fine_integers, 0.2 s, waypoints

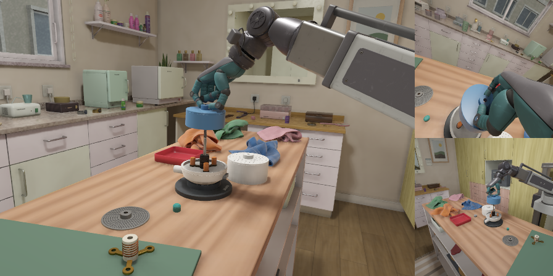R 641 -187 201, 8 24 -97, 95 -30 0, 3, tips 18 30 104, 18 64 105, 7 32 70, -8 29 65, -17 31 56. Base. Camera 368 434 284, 39 -90 -22, -92 -40 3
64127,-18714,20112,-24040,-17579,-3082,274,1773,3047,10430,1819,6416,10460,656,3225,7014,-805,2865,6454,-1685,3114,5634,0,0,0

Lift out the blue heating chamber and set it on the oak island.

64734,-18608,22940,-24015,-17578,-3101,0,1858,4034,9926,1912,5612,10088,655,3257,6975,-822,2913,6268,-1606,3035,5751,-7,7,0
